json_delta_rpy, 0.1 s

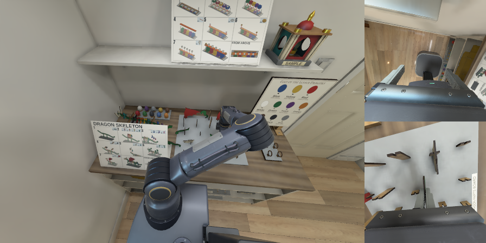R -255 -564 64, -6 2 -100, 14 99 1, 3. L 403 152 323, -3 -3 -100, 7 -100 3, 108. Base. Head -86 49. Camera -25 -78 761, 5 -65 -76, -100 -7 0

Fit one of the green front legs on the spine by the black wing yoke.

{"right": {"position": {"x": 14.3, "y": 8.2, "z": 14.5}, "rotation": {"roll": 0.4, "pitch": -0.1, "yaw": 1.8}, "grip": 0.00}, "left": {"position": {"x": -4.5, "y": -20.2, "z": -2.2}, "rotation": {"roll": -1.6, "pitch": 1.9, "yaw": 3.1}, "grip": 0.66}}
